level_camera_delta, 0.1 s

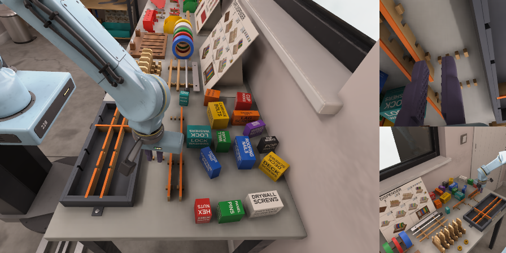R -74 426 292, 0 100 0, -99 0 13, 15. Base. Camera 510, 4 73 69, 100 -6 0

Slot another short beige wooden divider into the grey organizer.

R512510486500485500500
